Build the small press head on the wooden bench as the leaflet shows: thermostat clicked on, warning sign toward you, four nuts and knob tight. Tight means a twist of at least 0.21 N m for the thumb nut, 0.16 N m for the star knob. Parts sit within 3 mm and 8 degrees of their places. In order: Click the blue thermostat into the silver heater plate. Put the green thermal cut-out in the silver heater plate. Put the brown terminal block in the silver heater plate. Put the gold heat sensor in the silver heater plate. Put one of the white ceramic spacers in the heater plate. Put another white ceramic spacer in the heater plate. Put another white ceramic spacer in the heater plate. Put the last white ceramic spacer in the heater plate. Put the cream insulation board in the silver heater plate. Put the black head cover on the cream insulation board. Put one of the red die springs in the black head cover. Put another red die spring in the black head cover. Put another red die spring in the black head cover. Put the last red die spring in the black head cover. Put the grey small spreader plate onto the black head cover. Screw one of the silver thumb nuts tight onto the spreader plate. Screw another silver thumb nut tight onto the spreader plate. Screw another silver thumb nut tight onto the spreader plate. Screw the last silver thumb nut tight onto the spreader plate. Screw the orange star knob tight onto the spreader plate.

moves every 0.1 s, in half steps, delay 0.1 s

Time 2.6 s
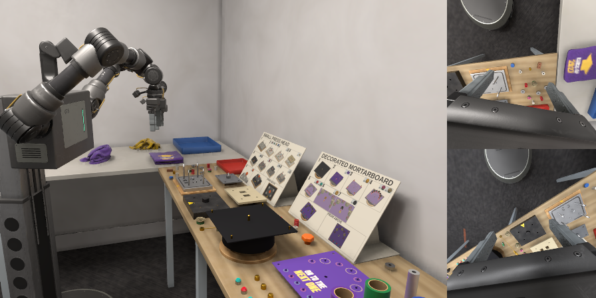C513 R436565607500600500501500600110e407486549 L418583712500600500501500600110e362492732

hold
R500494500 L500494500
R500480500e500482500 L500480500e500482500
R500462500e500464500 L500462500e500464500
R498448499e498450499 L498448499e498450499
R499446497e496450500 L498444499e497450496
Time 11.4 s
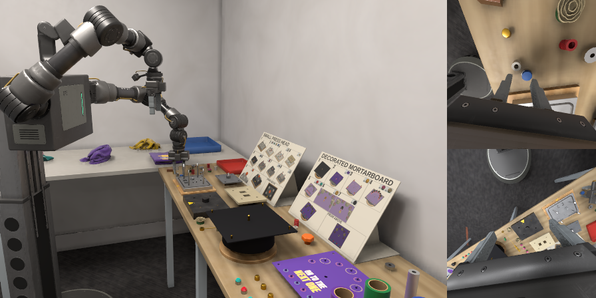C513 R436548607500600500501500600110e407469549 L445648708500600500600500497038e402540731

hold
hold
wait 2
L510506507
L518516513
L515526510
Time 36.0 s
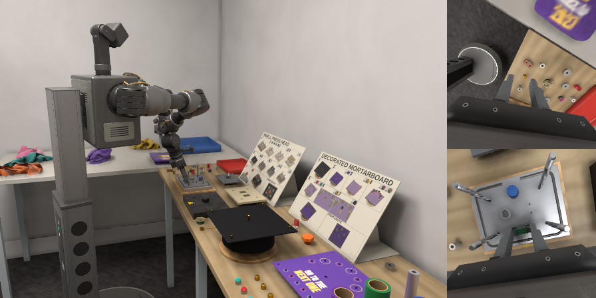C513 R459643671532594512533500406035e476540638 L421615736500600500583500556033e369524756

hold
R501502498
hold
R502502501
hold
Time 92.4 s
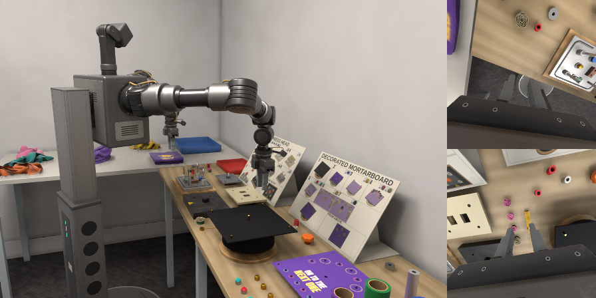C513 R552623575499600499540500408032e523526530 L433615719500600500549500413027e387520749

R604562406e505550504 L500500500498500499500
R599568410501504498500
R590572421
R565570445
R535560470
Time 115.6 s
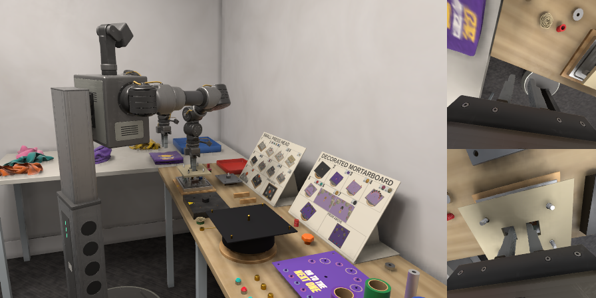C513 R468632675500600500534500406023e500534632 L421615734500600500549500413027e370520755

hold
R501502498
R501520498
R501540498
R500544500
R500536500
R500518500
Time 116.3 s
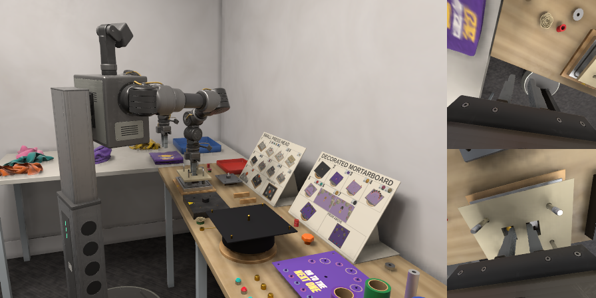C513 R468640674500600500534500406023e500539633 L421615734500600500549500413027e370520755

R500506500
hold
hold
R500500500500498500514
R500500500500498500511
hold
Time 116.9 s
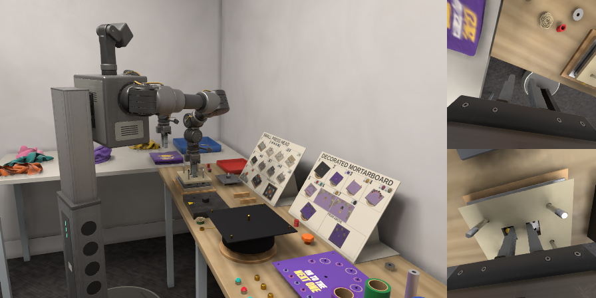C513 R468641675500600500535500406027e499540633 L421615734500600500549500413027e370520755

hold
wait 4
R502476492
R507454477500500500512
R521446439
R532458398e567462426 Le500498500
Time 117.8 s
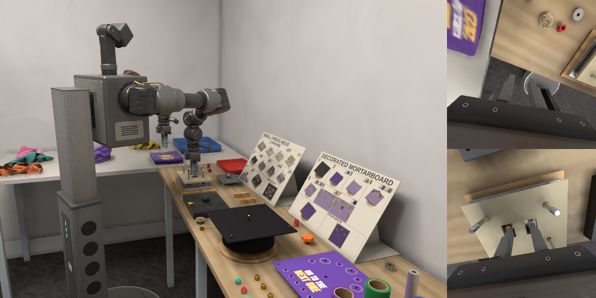C513 R469635672500600500535500406034e504535629 L421615734500600500549499413027e370520755

R541474371e576472408
R543484361499500502500e575480396
R542494358e569494391
R544496359e561494383
R542506358e555502378
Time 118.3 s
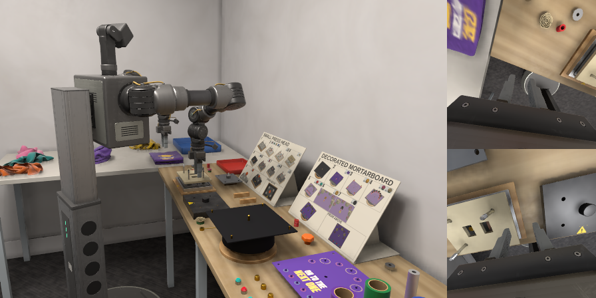C513 R478630640500600501535501406046e521531603 L421615734500600500549500413027e370520755

R543510361
R540518368
R535532382
R524542418
R513546460
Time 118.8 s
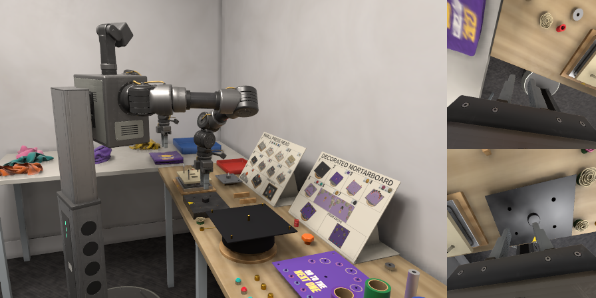C513 R488635608499600500535500406046e529536572 L421615734500600500549500413027e370520755

R503530490
R500512500
hold
hold
hold
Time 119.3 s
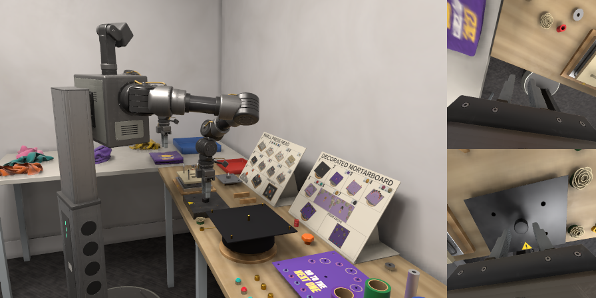C513 R489640606500600500535500406046e529539571 L420615734500600500549499413027e370520755

hold
hold
hold
hold
R497514501
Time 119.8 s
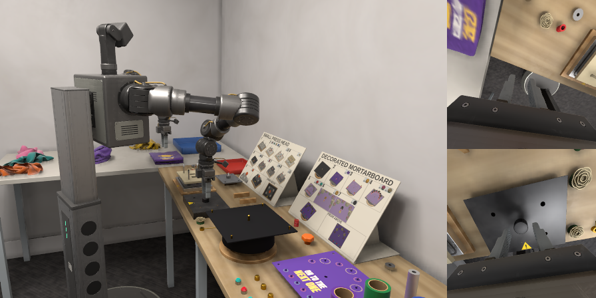C513 R489640606500600500535500406046e529539571 L421615734500600500549500413027e370520755

R495526502
R496532500
R500528500
R500518500e498510504
hold
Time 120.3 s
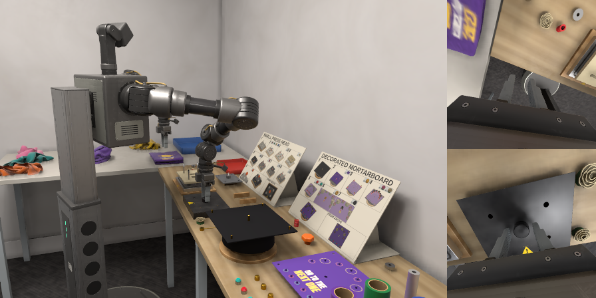C513 R488646606499600500535500406046e528544572 L421615734500600500549500413027e370520755

hold
R500498500500500500480
hold
R500500500
hold
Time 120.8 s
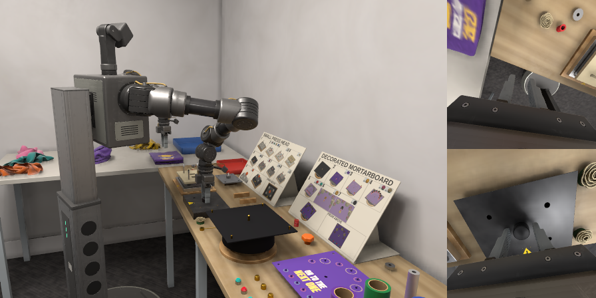C513 R488646606500600500535500406036e528544572 L421615734500600500549500413027e370520755

hold
hold
hold
R500500500501500498490
hold
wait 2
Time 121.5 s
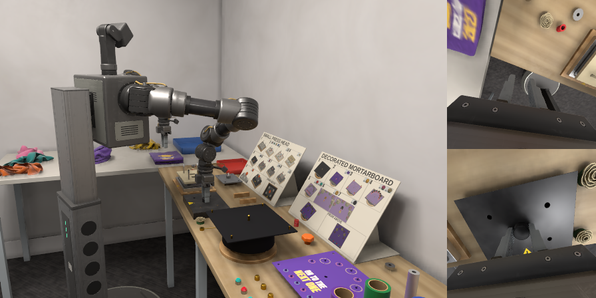C513 R488646606500600500535500406031e528544572 L421615734500600500549500413027e370520755

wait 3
R499470502
R496438507
R490398529502500501500
R482378551e495396556 Le500502500
R474378585e481390589
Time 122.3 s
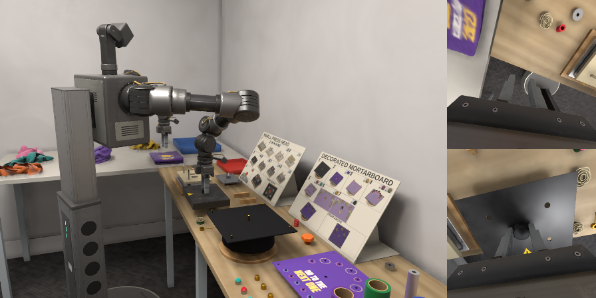C513 R487629610500600501534501406031e529531577 L421615733500600500549500413027e370520755

R467396609e466402610
R462420628e456428619
R459436638500498500500e449442618
R456452641e445460613
R456464641e438474610
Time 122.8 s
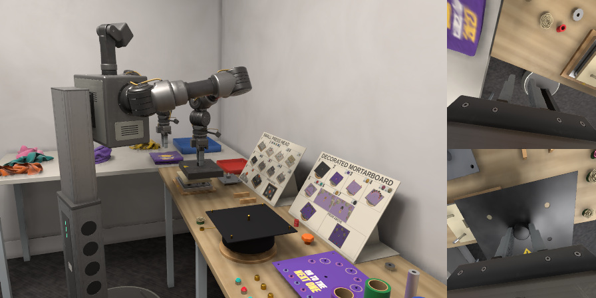C513 R478611641500600499535500406031e518513605 L421615734500600500549500413027e370520755

R456476645e433486605
R458492642e429498601
R463530622
R472564589
R486578547
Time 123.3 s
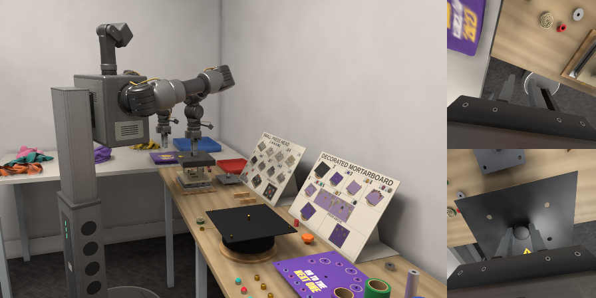C513 R468614673500600499535500406031e502517629 L420616734500600500549499413027e370521755

R497566514
R503538499
R503514495
R501500498500498500500
hold
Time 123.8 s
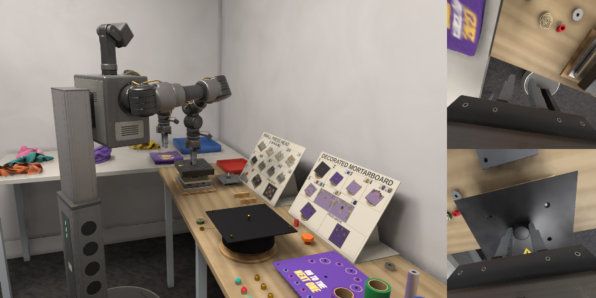C513 R468623675500600500536500407031e501524632 L421615734500600500549500413027e370520755

hold
hold
hold
hold
R498496499
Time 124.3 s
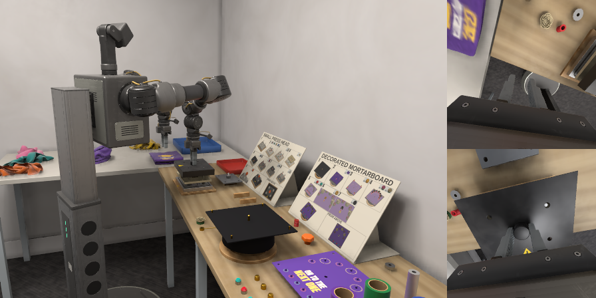C513 R468623675500600500536500407031e501524632 L421615734500600500549500413027e370521755

R498496499
hold
R501496498
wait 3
R498498499
R498502499
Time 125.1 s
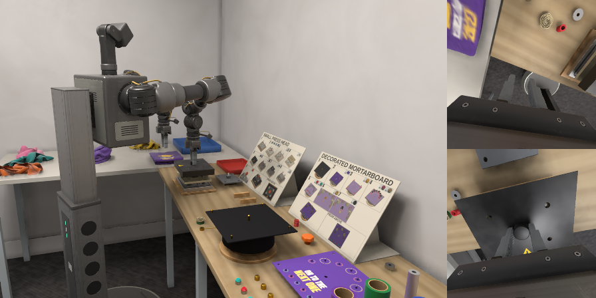C513 R468623675500600500536500407031e501524632 L421615734500600500549500413027e370521755

R498504499
R500506500
R500506500
R500508500
R500508500
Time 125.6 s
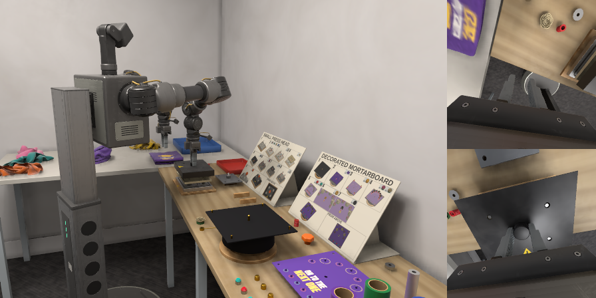C513 R468625675500600500536500407031e500526632 L421615734500600500549500413027e370521755

R501508498
R501508498
R499508497
R498506499
hold
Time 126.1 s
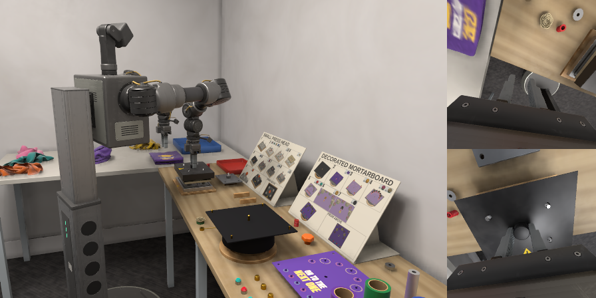C513 R468628674500600500536500407031e500528632 L421615734500600500549500413027e370521755

R500498500
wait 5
R498498499
R496500498
R499500497
R503500499
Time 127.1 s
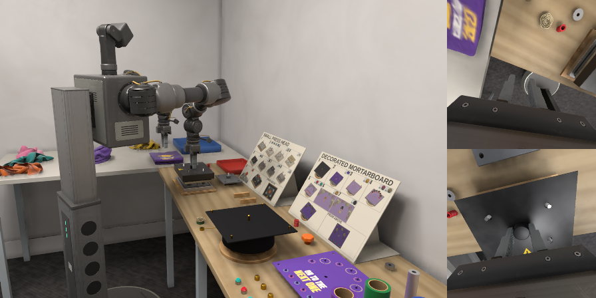C513 R468628674500600500536500407031e500528632 L421615734500600500549500413027e370521755

R504500500
R499502502
R497502501
R497502496
R501500498
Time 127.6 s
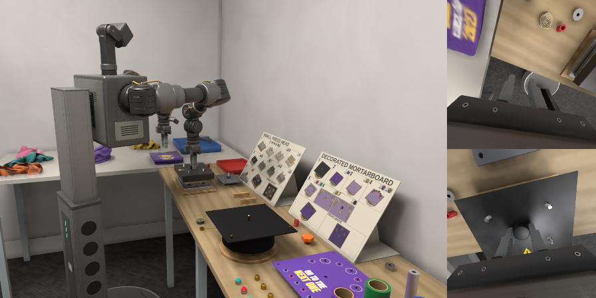C513 R468629674500600500536500407031e500529633 L421615734500600500549500413027e370521755

R502496501
hold
R496498498
R496502498
R498508499
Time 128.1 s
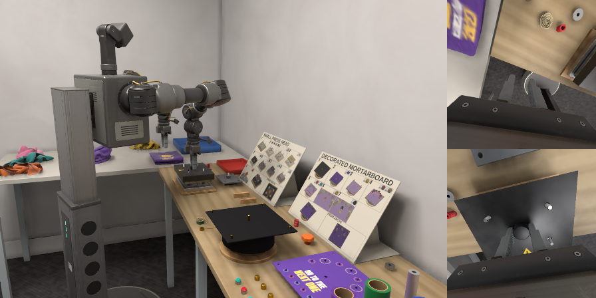C513 R468630674500600500536500407031e500529633 L421615734500600500549500413027e370521755

R502506501
R502502501
hold
hold
R498516499
R498532499
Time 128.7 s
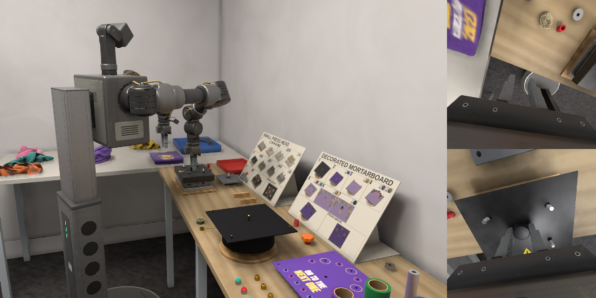C513 R468631675500600500536500407031e500531633 L421615734500600500549500413027e370521755

R499536497
R501524498
R501512498
hold
hold
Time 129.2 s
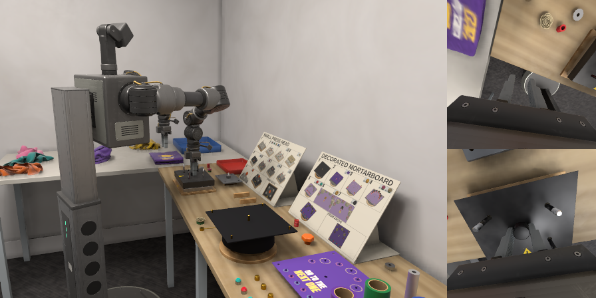C513 R468637675500600500536500407031e499535633 L421615734500600500549500413027e370521755

hold
R500498500
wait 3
R500500500500500500515
R500500500500500500511
hold
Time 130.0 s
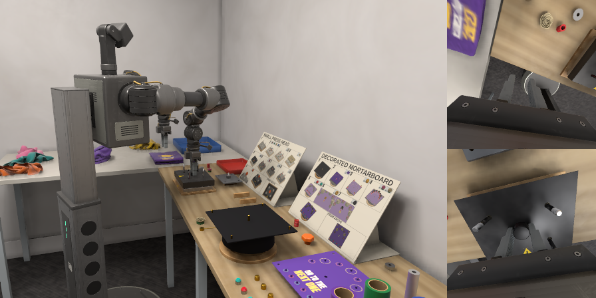C513 R468637675500600500536500407041e499535633 L421615734500600500549500413027e370521755

hold
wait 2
R501472498
R507444490500502500500
R535424466501508498500
R565426436500514500490
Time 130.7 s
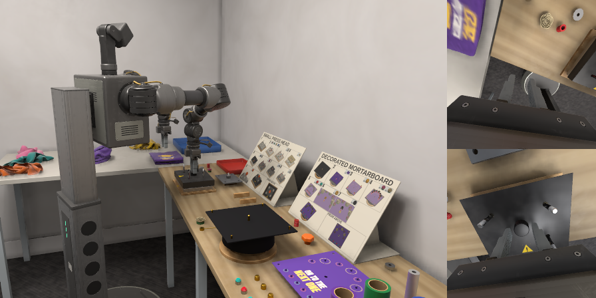C513 R469631673500600500535500406042e503529630 L421615734500600500549499413027e370521755

R591444413500518500500
R605464400500520500500e581462384
R610484393500520500500e574476376
R610492393499522502500e565482371
R608500392497522501500
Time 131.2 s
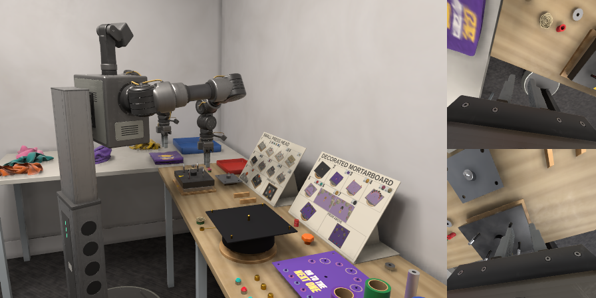C513 R492620651500600501520501402032e521521602 L421615734500600500549500413027e370520755

R607504394498522499500
R606508396500522500500
R609510395500522500500
R610512393500522500500e514504380
R610514393498520499500
